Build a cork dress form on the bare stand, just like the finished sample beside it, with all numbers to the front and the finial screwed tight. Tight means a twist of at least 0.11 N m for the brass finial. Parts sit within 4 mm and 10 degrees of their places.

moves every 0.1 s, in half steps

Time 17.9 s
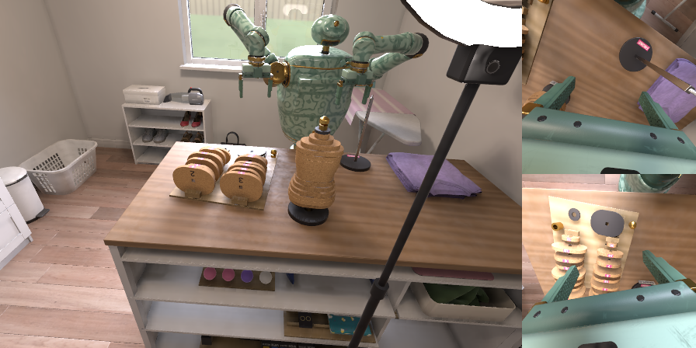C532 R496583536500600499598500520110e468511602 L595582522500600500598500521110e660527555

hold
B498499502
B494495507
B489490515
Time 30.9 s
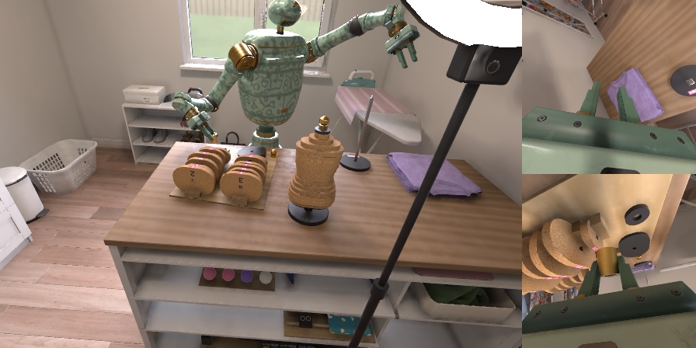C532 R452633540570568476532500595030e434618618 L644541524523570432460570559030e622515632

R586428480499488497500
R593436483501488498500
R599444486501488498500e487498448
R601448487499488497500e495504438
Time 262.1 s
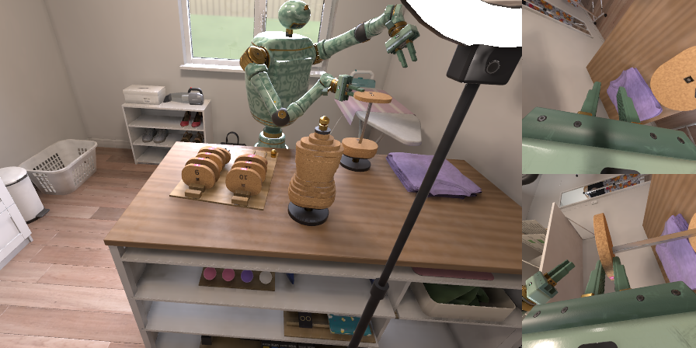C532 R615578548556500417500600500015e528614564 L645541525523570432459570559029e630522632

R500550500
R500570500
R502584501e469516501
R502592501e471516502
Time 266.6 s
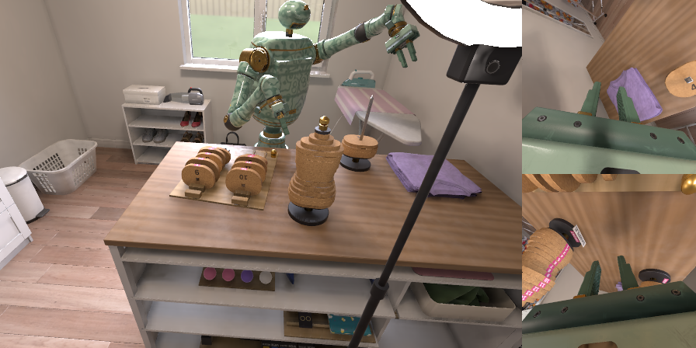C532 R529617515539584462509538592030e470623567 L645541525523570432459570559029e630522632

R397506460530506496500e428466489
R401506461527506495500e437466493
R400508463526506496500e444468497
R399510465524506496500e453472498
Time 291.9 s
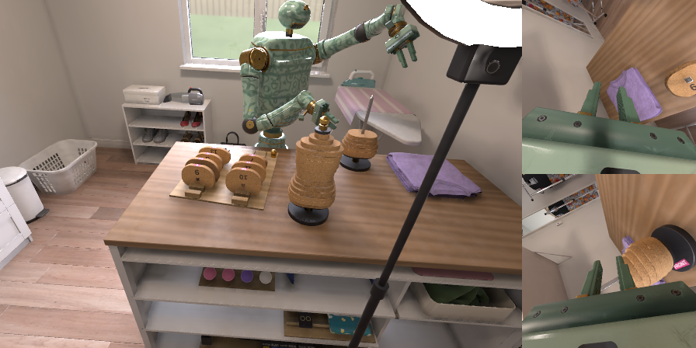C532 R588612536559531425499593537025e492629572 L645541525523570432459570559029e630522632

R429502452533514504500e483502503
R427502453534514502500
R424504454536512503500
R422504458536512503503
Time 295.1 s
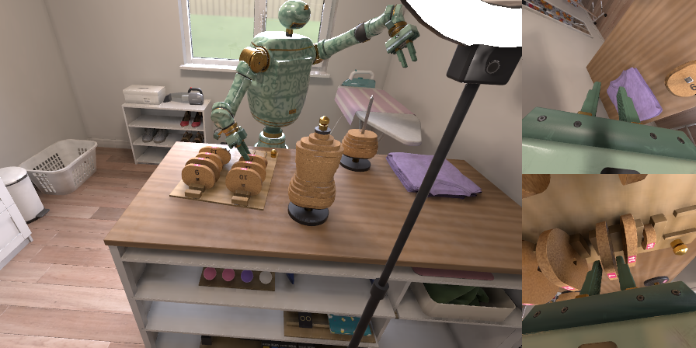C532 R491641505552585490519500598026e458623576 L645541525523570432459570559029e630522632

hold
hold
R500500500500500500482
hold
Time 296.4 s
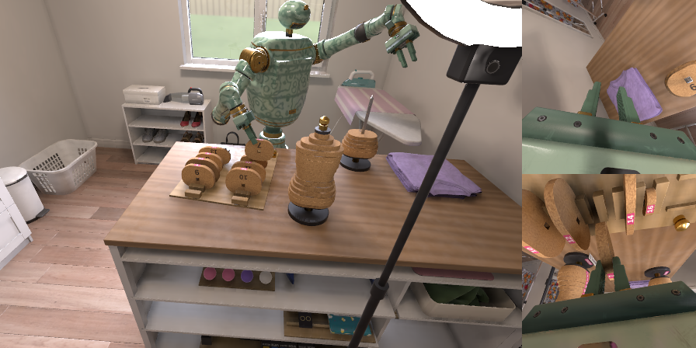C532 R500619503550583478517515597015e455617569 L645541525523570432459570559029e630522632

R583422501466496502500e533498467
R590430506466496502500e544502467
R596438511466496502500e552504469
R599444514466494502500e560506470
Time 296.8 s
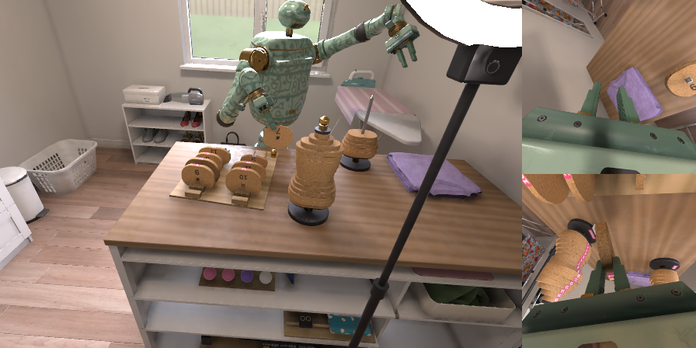C532 R520604503549577459514539591015e463617562 L645541525523570432459570559029e630522632

R600446517466494502500e566506471
R600446517466494502500e573504470
R602446518464494501500e579502472
R600446517467496500500e583498477
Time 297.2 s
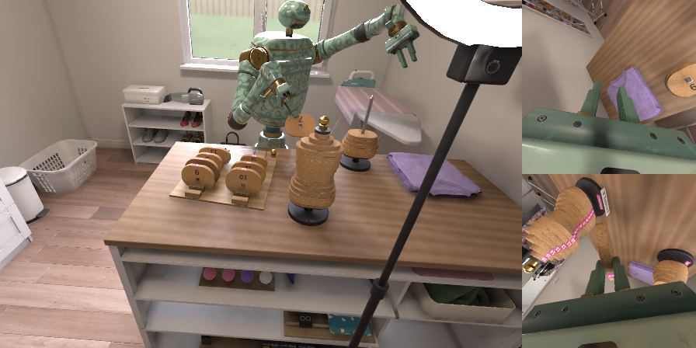C532 R541593507550565443510561579015e478617555 L645541525523570432459570559029e630522632

R599446519467496500500e589494479
R601444520466494502500e585490482
R603444521463494503500
R602446522466494502500
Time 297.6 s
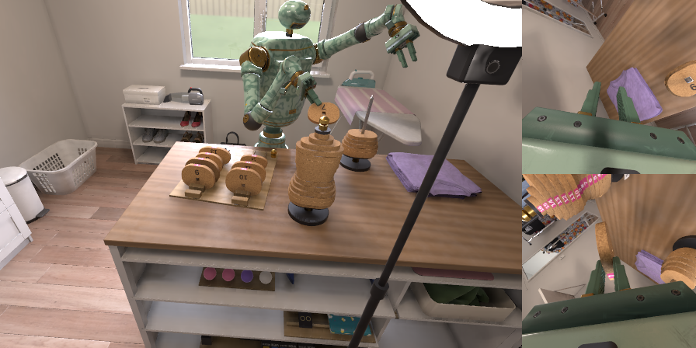C532 R563581511551550430506579561015e496614551 L645541525523570432459570559029e630522632

R600452526466496502500
R600456532466496502500
R600462541466498502500
R599468548468500503500
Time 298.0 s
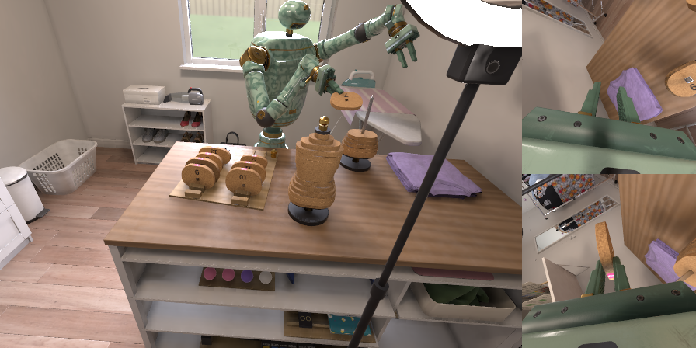C532 R584572518551533421503592540015e511609548 L645541525523570432459570559029e630522632

R596474555467500505500
R593480562470502504500e568472509
R587488569472504503500e569474518
R583496573472504503500
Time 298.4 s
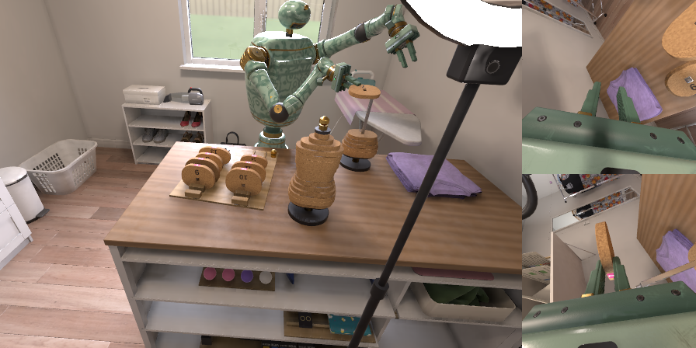C532 R604567531549515414502598518015e527603551 L645541525523570432459570559029e630522632

R578502575474504504500
R564510567479504503500
R544524549484504501500
R524526529491502500500
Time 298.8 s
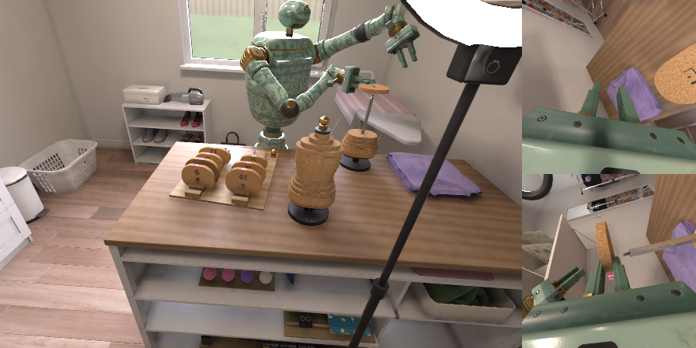C532 R618569545545501411500600501015e538601559 L645541525523570432459570559029e630522632

R509514513
hold
hold
hold
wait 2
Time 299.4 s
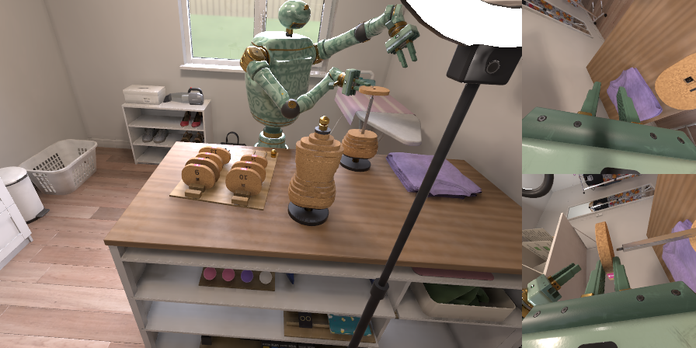C532 R619571546545500411500600500015e538602560 L645541525523570432459570559029e630522632

R498500499
hold
R500500500
hold
hold
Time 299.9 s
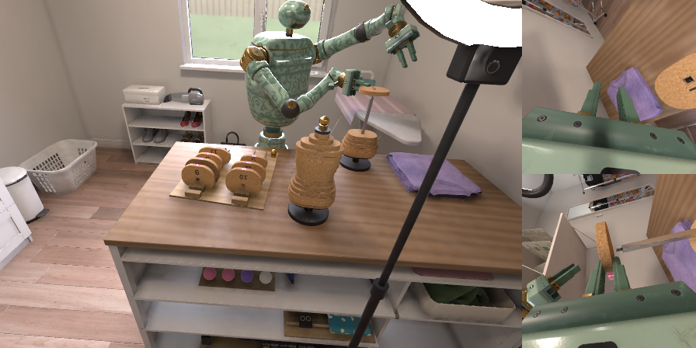C532 R619572546545500411500600500015e538602560 L645541525523570432459570559029e630522632

R497508501
R497518501
R497522501e492504494
R499518502
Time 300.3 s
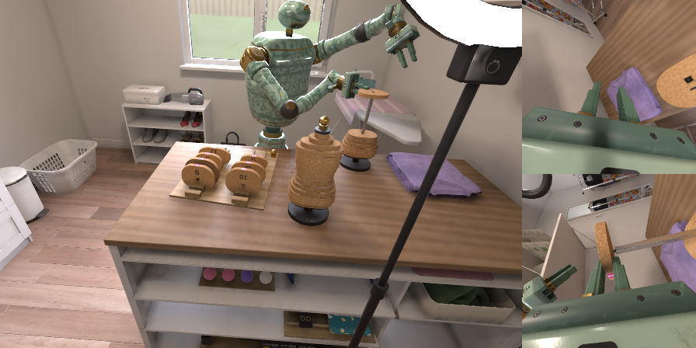C532 R619575546545500411500600500015e537603560 L645541525523570432459570559029e630522632

R500516500
R500516500
hold
hold
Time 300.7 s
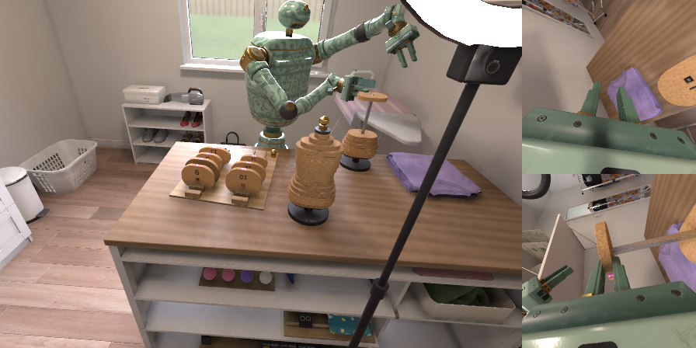C532 R619578546545500411500600500015e536604560 L645541525523570432459570559029e630522632

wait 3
R501498503
hold
hold
R501522503
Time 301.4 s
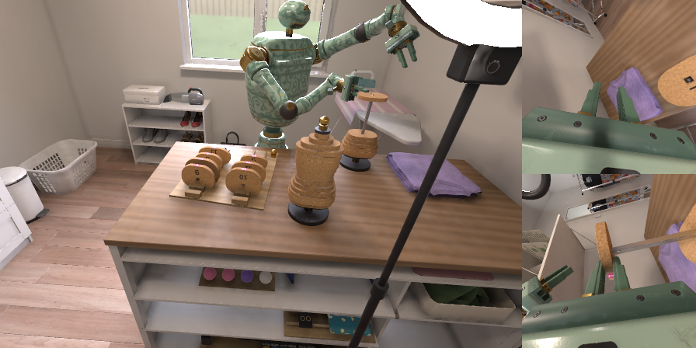C532 R619578546545500411500600501015e536604560 L645541525523570432459570559029e630522632

R501548503
R501570503
R502582501
R502590501e479522503
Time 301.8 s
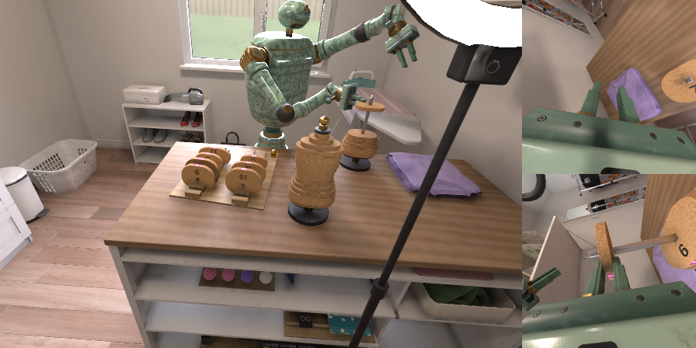C532 R619591546545500411500600500015e532608561 L645541525523570432459570559029e630522632

R502594501e480520504
R502586501e483518508
R502572501e487514509
R502558501e492510507
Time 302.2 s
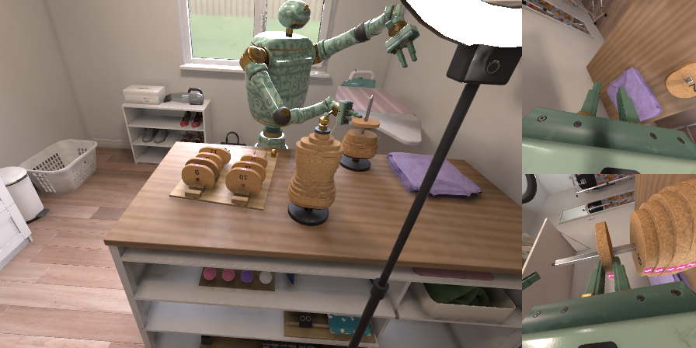C532 R619609546545500411500600500015e529612563 L645541525523570432459570559029e630522632

R502540501500498500510
R502522501502498501507
hold
R497498501500500500500
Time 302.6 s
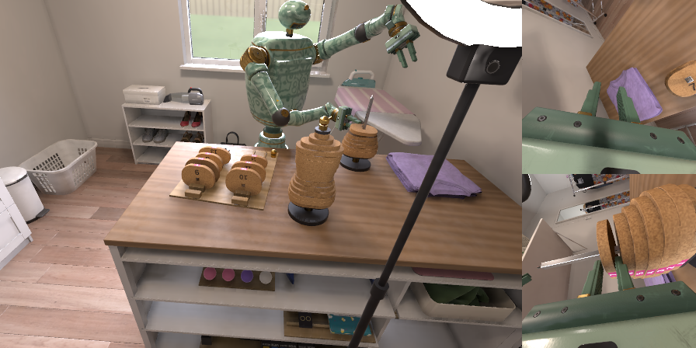C532 R619615546546500411500600500022e528613564 L645541525523570432459570559029e630522632

hold
hold
hold
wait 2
R492498518500498500500
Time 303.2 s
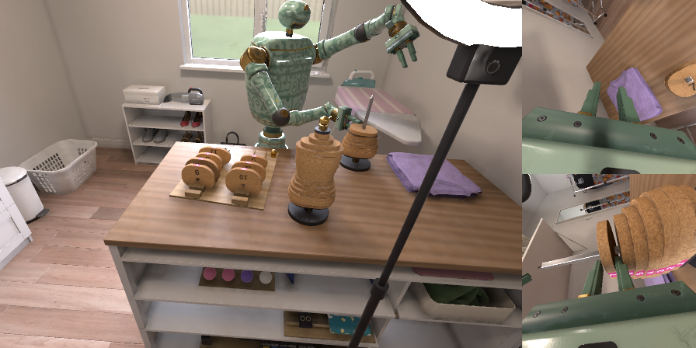C532 R619615546546500411500600500022e528613564 L645541525523570432459570559029e630522632

R483494532500496500500
R473480534504496500500
R463468523508498502500
R444474497519502502500
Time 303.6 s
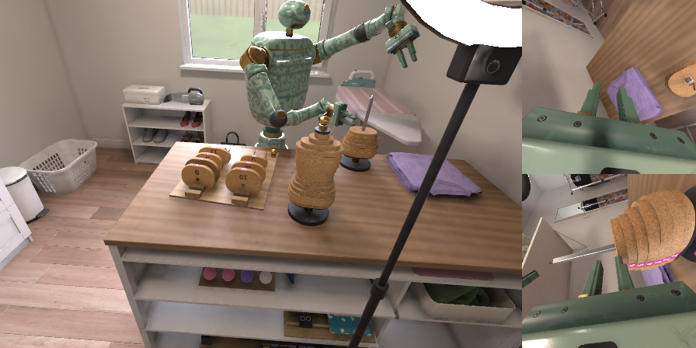C532 R614611552548503412500600503022e524616565 L645541525523570432459570559029e630522632

R426492470531504503500e442516482
R415502455535506505500e432516480
R413506454537506506503e431518488
R415508455538506504500e434518496
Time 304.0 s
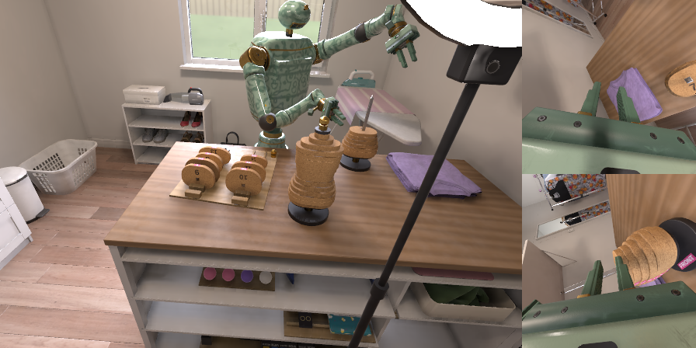C532 R597611544545526415496596528025e511620561 L645541525523570432459570559029e630522632

R413508456538508504500e436518501
R411508455537508506500e438516505
R408508456537506506500e439514507
R404508456538506504500e440512512
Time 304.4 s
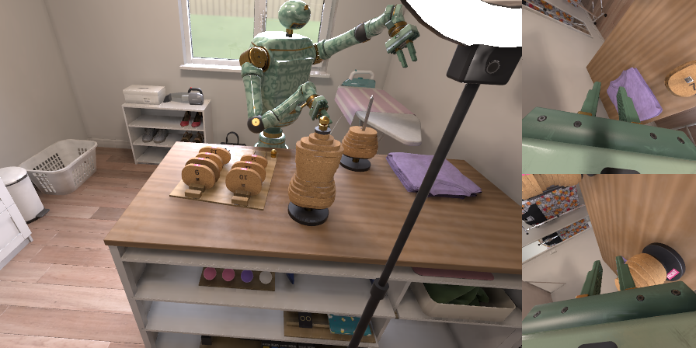C532 R579612535540551424495585553025e497623561 L645541525523570432459570559029e630522632

R400508459538506504503e443510514
R397508460536506503500e447508515
R395508461536506503500e449506514
R394510462536508503500e447500511
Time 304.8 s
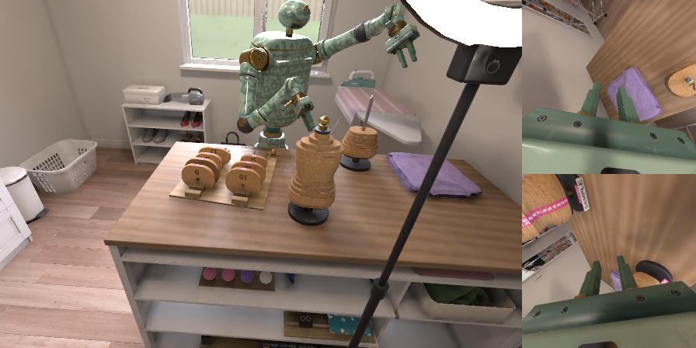C532 R557614526536570439495567574028e485625564 L645541525523570432459570559029e630522632

R392510466534508502500e436488499
R390512467532506502500e403466482
R391510470530506501500
R392508472529506500500
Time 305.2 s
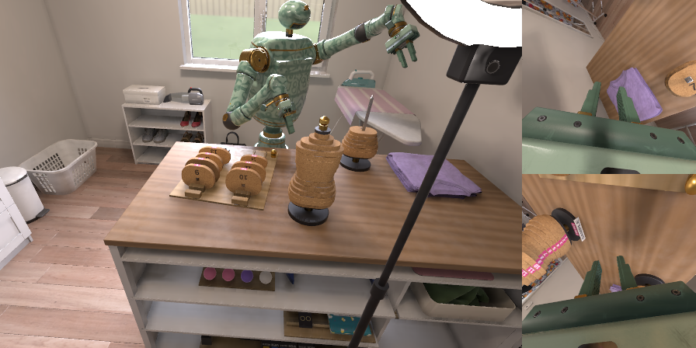C532 R534616518533583455499548588028e466619562 L645541525523570432459570559029e630522632

R392508477527506499500e420472521
R391508479523506497500e433480531
R390508481521506497500e443484533
R390510481521504497500e450486532
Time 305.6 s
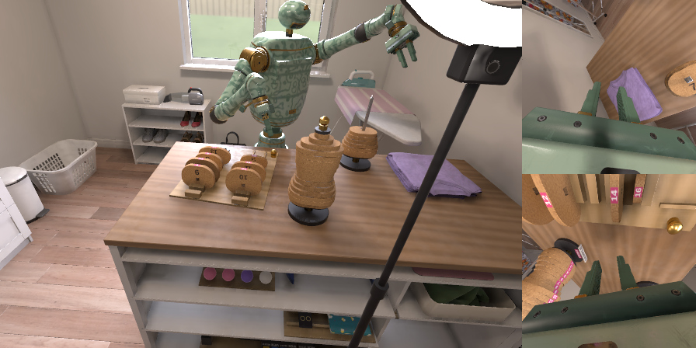C532 R511618514534589469503532595028e451615568 L645541525523570432459570559029e630522632

R389510482520504496500e457486531
R390512485518506495500e464488532
R391512488516506494503e467488529
R390512489514506493500e470490526
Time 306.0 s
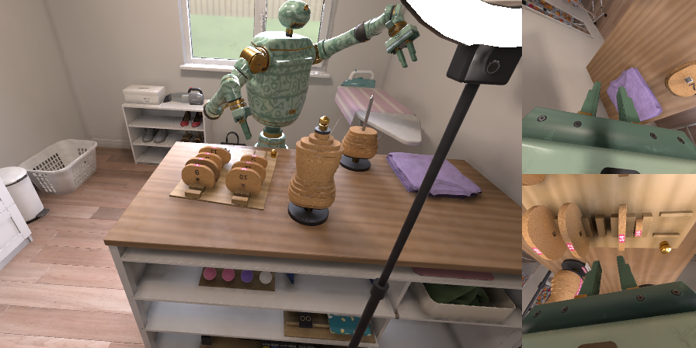C532 R488620510537591480507519598029e443612574 L645541525523570432459570559029e630522632

R388512490512506492500e475490521
R387512492510508492500e469480523
R391512494510506493500e465472519
R390514496510506493500
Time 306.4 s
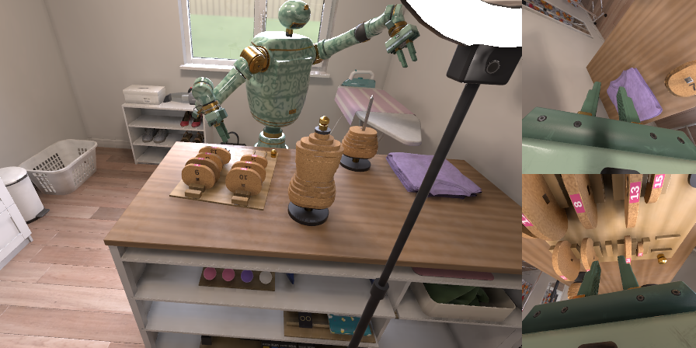C532 R465622508542589486512510599031e437608579 L645541525523570432459570559029e630522632

R391514494510506492500
R395516494509506491500e471466500
R402522493508506493500e479470493
R428532494507506494500e498490486
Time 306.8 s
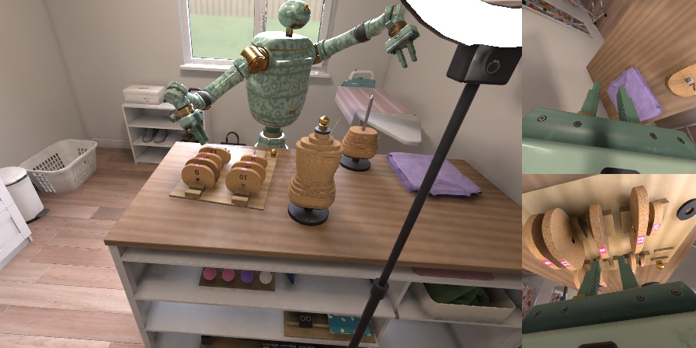C532 R443626507548587490516503599031e431602579 L645541525523570432459570559029e630522632

R461540493505504498500
R484530497
R496512500502502501500
hold
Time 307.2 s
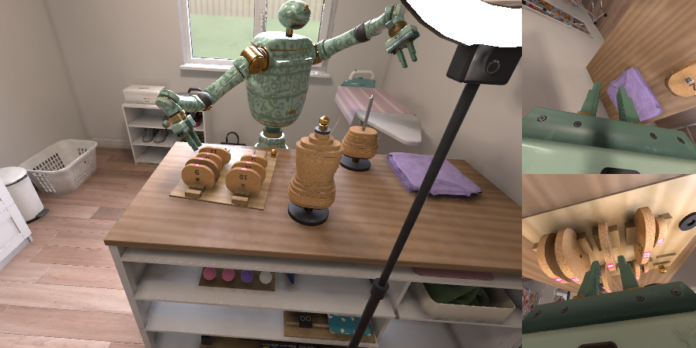C532 R438631506549586491518500598031e433603577 L645541525523570432459570559029e630522632

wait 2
R500500500
R500500500
R500502500
hold
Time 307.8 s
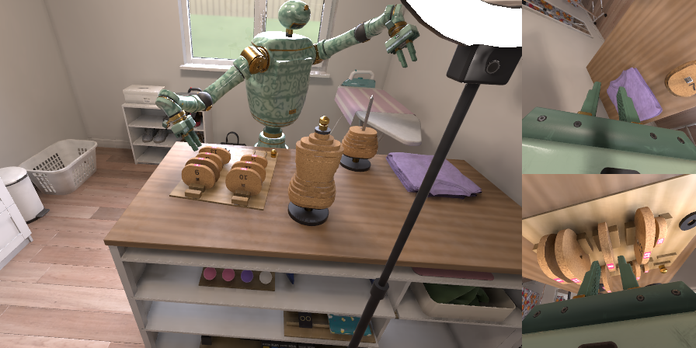C532 R438632506549587491518500598031e433603576 L645541525523570432459570559029e630522632

hold
hold
R507516499497500492497
R518532495496500485500
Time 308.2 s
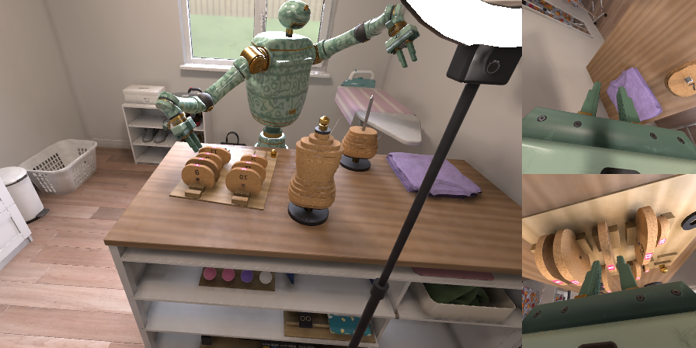C532 R439634505553584490518500598028e434604576 L645541525523570432459570559029e630522632

R522540495497500483500
R522536495497500483500
R514522498
R504508500
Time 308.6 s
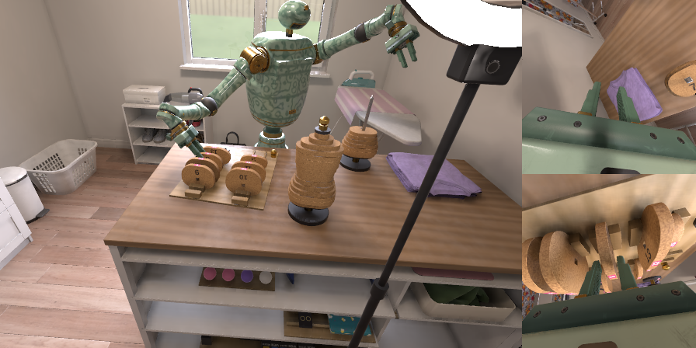C532 R443640504560579489518500598028e439609575 L645541525523570432459570559029e630522632

R500500500498500499497
R500498500498500499497
hold
R499500502500500500483
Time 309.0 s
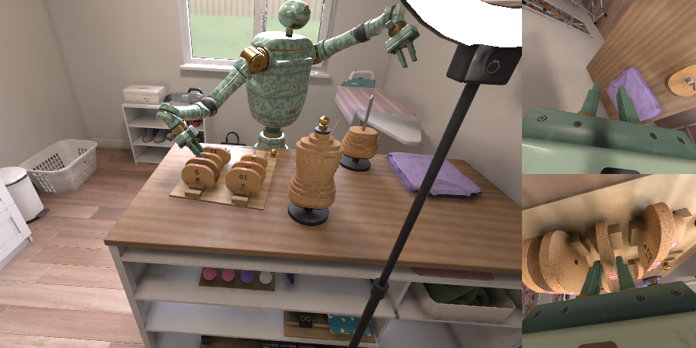C532 R443640504561579488518500598015e439609575 L645541525523570432459570559029e630522632

hold
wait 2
R500496500
R500474500
R505450498
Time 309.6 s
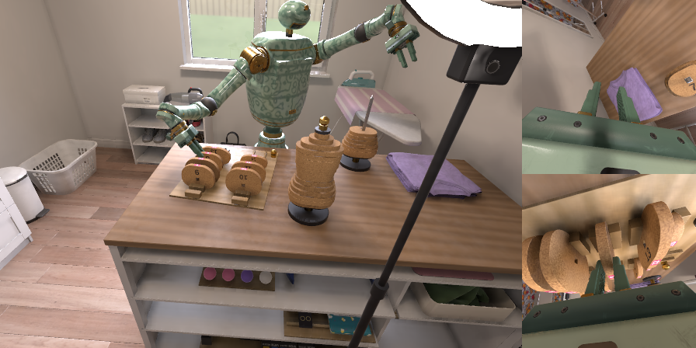C532 R443639504561579488518500598015e438608576 L645541525523570432459570559029e630522632

R524430491496500500500e482480501
R545418483491500500500e491486496
R564416481487498500500
R576420482485496500500
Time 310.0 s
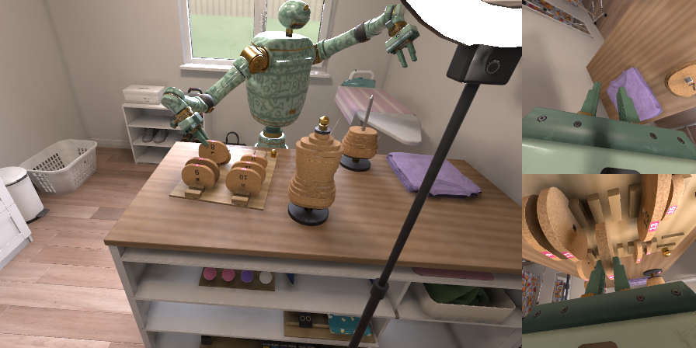C532 R451623501559579484518506598015e435605575 L645541525523570432459570559029e630522632

R585426486482496501500
R592432491480498500500
R597442498478496499500e525522489
R601450505477496498500e532526488
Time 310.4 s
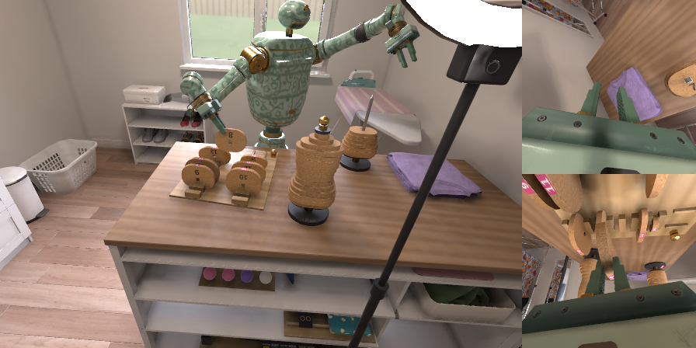C532 R470608499559576474516520597015e437606573 L645541525523570432459570559029e630522632

R604456508476496500500e532526488
R607458512476494500500e533524485
R606460513476494500500e536520479
R609460512476496500500e538516475
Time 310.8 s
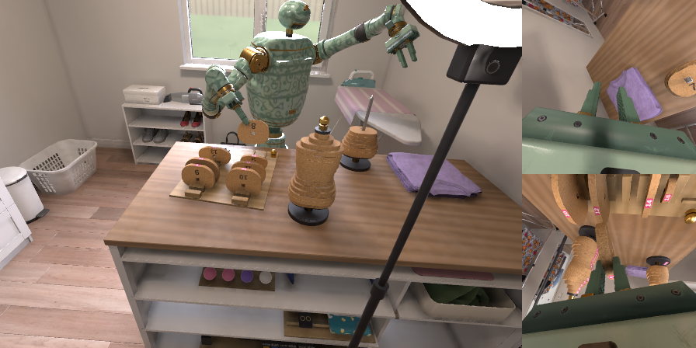C532 R493600501559572463512537592015e444611570 L645541525523570432459570559029e630522632

R606460513476496500500e539512472
R606460513476494500500e542508466
R607460512476494500500e542504460
R605460511476494500500e544498456
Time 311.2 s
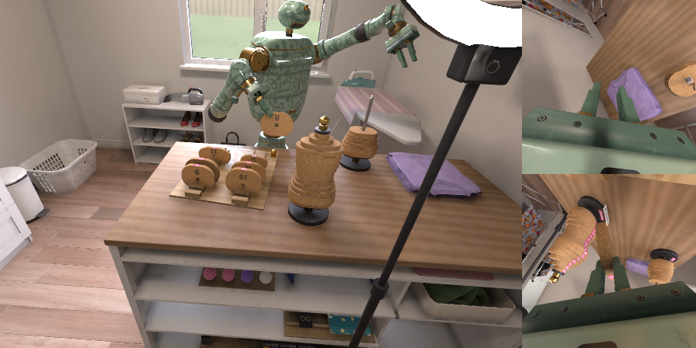C532 R516592504560565454509552585015e453612563 L645541525523570432459570559029e630522632

R606458513474494499500e548494452
R606456513474496499500e556492449
R606456513476496500500e566488447
R607456512476494500500e575488451
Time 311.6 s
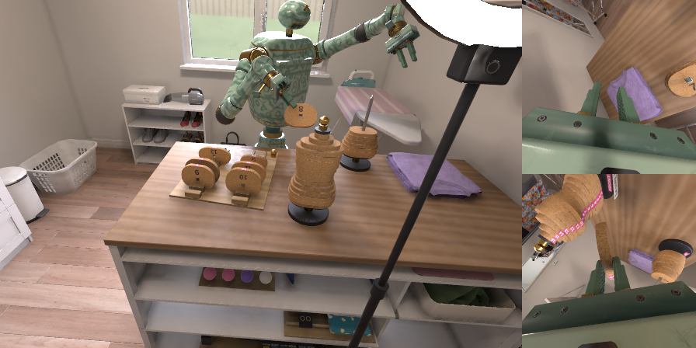C532 R538583506561557445506566575015e464609552 L645541525523570432459570559029e630522632

R607458512476494500500e586490456
R606458513476494500500e596492463
R606458513476496500500e603494472
R605458515474496499500e605492482
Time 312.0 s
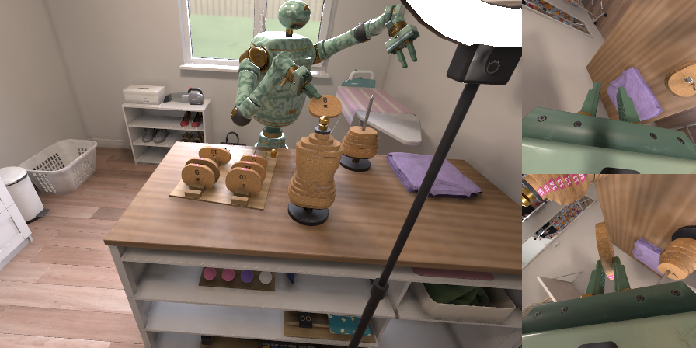C532 R561575509563547438503578562015e484607544 L645541525523570432459570559029e630522632

R605460520473496501500e601492491
R607464527473496501500
R604470537471500500500
R600476546469502501500
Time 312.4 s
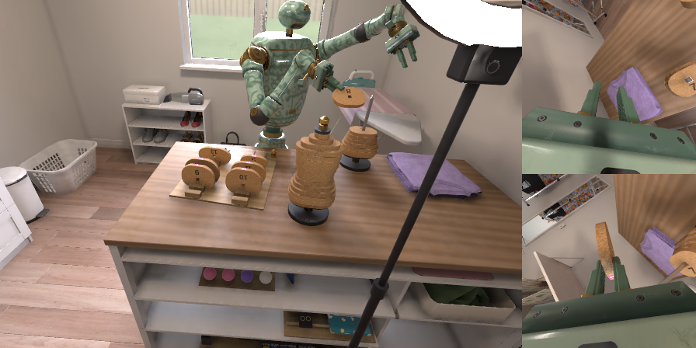C532 R584567515564535431501589546015e505605543 L645541525523570432459570559029e630522632

R596482555468502503500
R590490563468504503500
R584498571468508503500
R579502578466510502500
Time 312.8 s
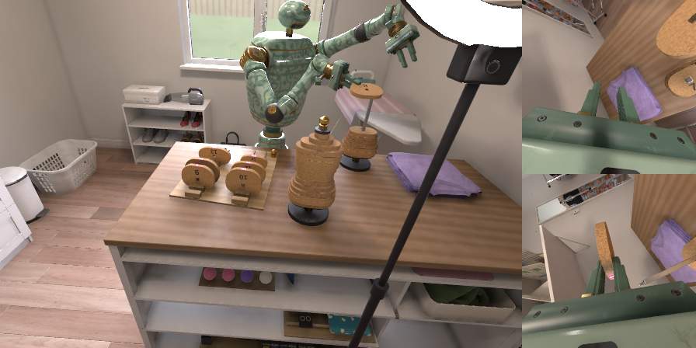C532 R603565528560519423500597524015e521603548 L645541525523570432459570559029e630522632

R569508580469508501500e562494533
R558514579471508500500e553496533
R542524561478506501500
R529530542484504501500
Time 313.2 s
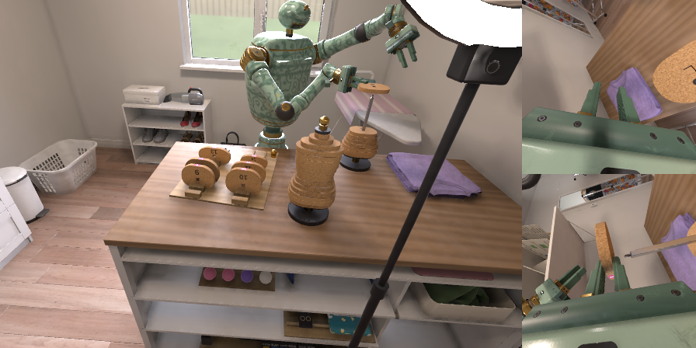C532 R615568544555502417501600503015e532603556 L645541525523570432459570559029e630522632

R513522519
R504508506
R499500502
hold
hold
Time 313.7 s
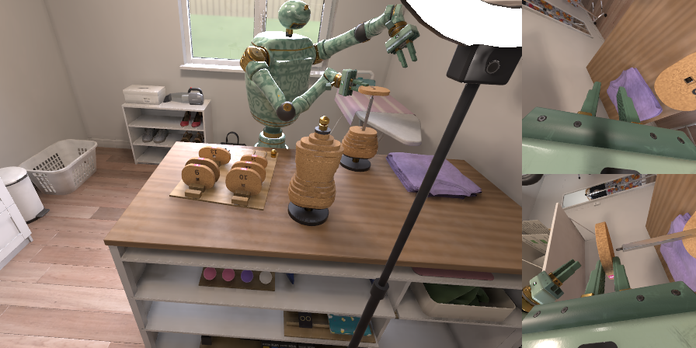C532 R617571546555500416500600500015e533604557 L645541525523570432459570559029e630522632

hold
R498510499
R499520497
R499522497
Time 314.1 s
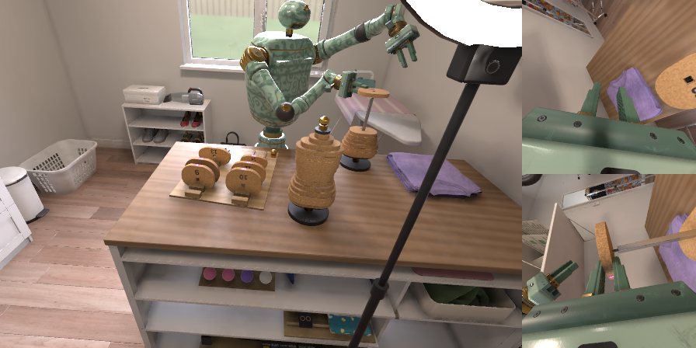C532 R617574546555500416500600500015e532605557 L645541525523570432459570559029e630522632

R498518499
R497516501
R499514502
R500508500
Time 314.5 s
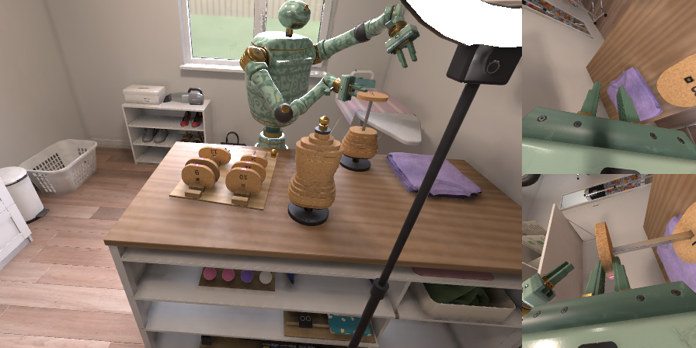C532 R617578546555500416500600500015e530606557 L645541525523570432459570559029e630522632

R500504500
R499500502
hold
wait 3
R499496502
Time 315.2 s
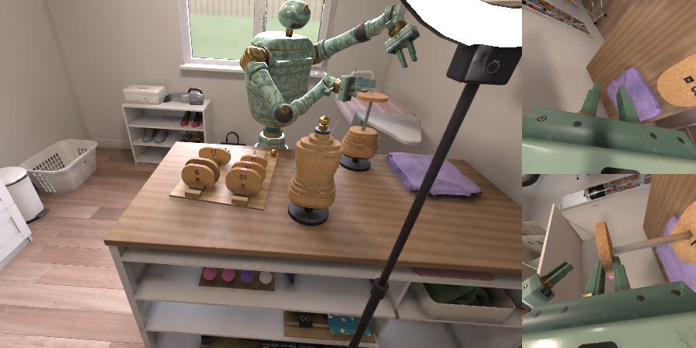C532 R617578546555500416500600500015e530606557 L645541525523570432459570559029e630522632

hold
hold
hold
R499526502
R499558502500502500500e482514501
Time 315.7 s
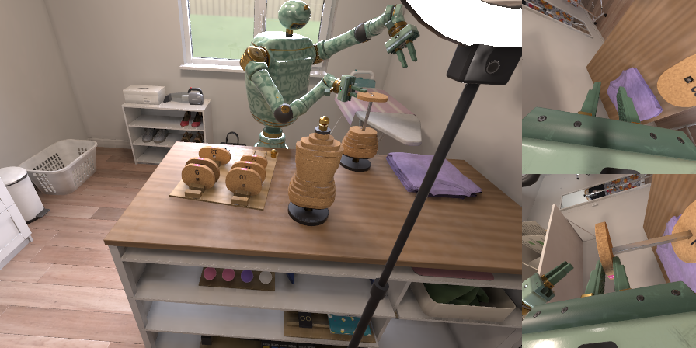C532 R617580546555500416500600500015e530607557 L645541525523570432459570559029e630522632

R500584500
R500596500
R498596499
R499590502e480518506
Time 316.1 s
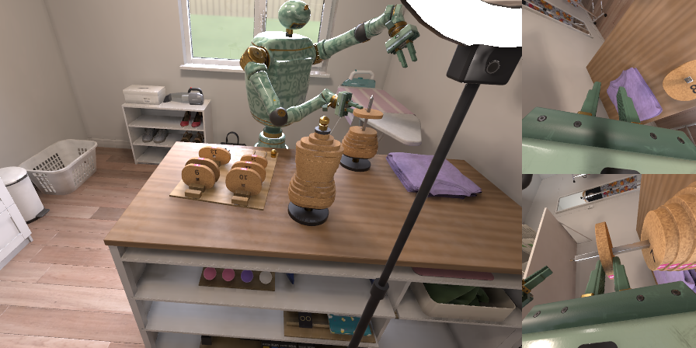C532 R617599546554500416500600500015e524612559 L645541525523570432459570559029e630522632

R499572502
R500550500502500501510
R500524500502500501507
R499508502
